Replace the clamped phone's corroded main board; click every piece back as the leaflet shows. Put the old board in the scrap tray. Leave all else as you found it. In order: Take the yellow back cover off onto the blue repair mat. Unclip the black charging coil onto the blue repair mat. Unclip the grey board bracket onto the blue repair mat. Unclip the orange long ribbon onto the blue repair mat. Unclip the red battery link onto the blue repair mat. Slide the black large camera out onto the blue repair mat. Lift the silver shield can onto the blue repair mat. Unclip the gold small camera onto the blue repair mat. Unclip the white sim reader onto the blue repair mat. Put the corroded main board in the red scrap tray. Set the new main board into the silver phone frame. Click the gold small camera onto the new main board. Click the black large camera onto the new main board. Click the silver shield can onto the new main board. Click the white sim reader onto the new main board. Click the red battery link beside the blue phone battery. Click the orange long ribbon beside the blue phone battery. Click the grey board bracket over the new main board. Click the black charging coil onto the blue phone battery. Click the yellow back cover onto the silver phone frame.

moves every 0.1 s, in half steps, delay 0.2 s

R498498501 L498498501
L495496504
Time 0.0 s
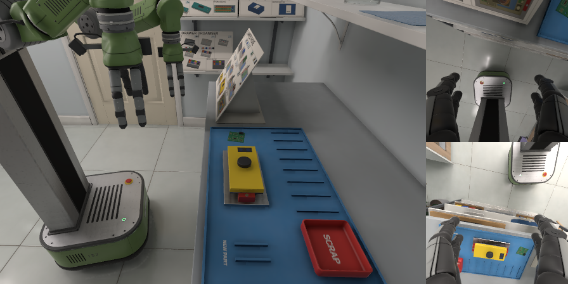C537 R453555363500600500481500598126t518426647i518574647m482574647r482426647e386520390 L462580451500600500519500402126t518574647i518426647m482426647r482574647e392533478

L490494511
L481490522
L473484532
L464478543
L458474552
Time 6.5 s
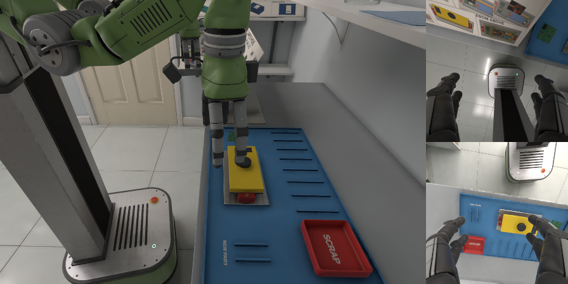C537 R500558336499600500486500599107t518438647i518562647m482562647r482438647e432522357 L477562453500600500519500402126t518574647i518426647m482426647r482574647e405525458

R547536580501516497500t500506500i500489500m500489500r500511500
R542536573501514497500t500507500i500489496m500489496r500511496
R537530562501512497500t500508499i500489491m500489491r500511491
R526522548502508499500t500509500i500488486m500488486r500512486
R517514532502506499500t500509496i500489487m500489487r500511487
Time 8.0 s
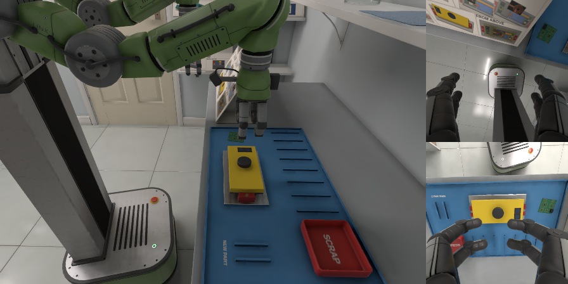C537 R517572363500600500503500600042t518467636i518525630m482525630r482475630e442529361 L477562453500600500519500402126t518574647i518426647m482426647r482574647e404524458

Rt500510495i500484493m500484493r500516493
Rt500501500i500501501m500501501r500499501
R497502499 L498504501
R497514499i500510504m500510504r500490504e498514501 L498514501e502518499
R498530501e500532500 L498530501e502534499
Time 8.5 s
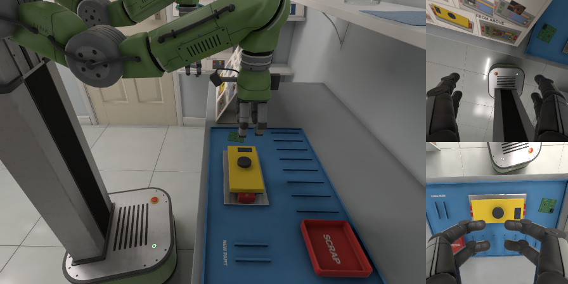C537 R517572363500600500503500600025t518477628i518518627m482518627r482482627e442529361 L477562453500600500519500402126t518574647i518426647m482426647r482574647e404524458

R498546501t500499500e500548500 L497548499e502548499
R500556500e498554501 L497558499e500556500
R498560501e498556501 L498560501e500558500
R498554501e498552501 L498552501e500552500
R498546501e498548501 L498548501e500548500
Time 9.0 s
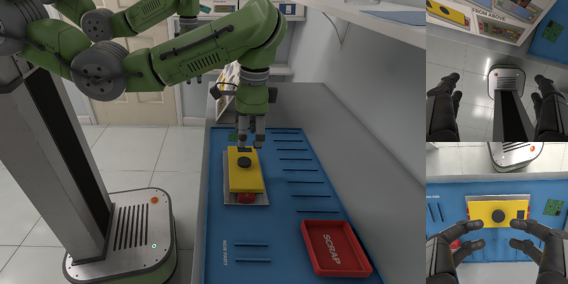C537 R517581363500600500503500600040t518472631i518528631m482528631r482472631e442537361 L477571453500600500519500402126t518574647i518426647m482426647r482574647e404534458

R497536499e500542500 L497538499e502542499
R497524499e500534500 L497524499e502530499
hold
hold
L498500501
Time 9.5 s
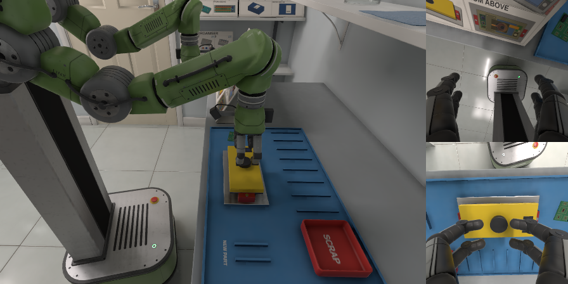C537 R517592363500600500503500600040t518472631i518528631m482528631r482472631e442549361 L477582453500600500519500402126t518574647i518426647m482426647r482574647e404545458

hold
hold
R499512503
R500526504
R501536506499500498500
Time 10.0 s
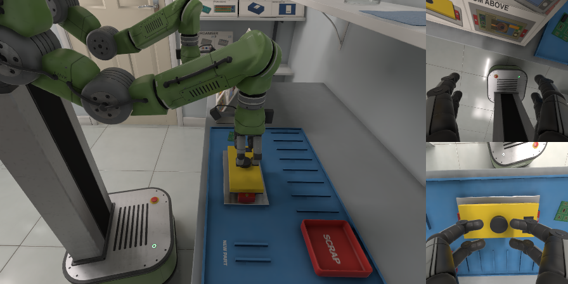C537 R517593363500600500503500600040t518472631i518528631m482528631r482472631e442549361 L477582453500600500519500402126t518574647i518426647m482426647r482574647e405545458

R501536506
R500530504
R498520501
R497512499
R497508499
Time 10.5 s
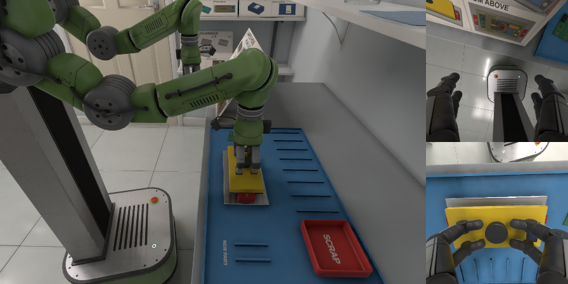C537 R517601364500600500503500600040t518472631i518528631m482528631r482472631e442553361 L477582453500600500519500402126t518574647i518426647m482426647r482574647e405545458

hold
hold
hold
R498500501t500506500i500495500m500495500r500505500
R498498501
Rm500495500r500505500
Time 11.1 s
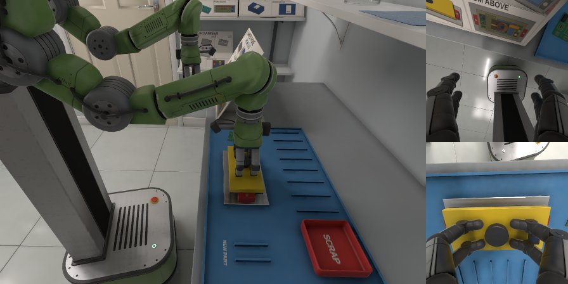C537 R517602364501600500503500600040t518472631i518528630m482528630r482472630e441554361 L477582453500600500519500402126t518574647i518426647m482426647r482574647e405545457

Ri500495500m500495500r500505500
Rt500501500i500495500m500495500r500505500
Rt500502500m500495500r500505500
Rt500503500i500495500m500495500r500505500
Rt500503500i500495500m500495500r500505500
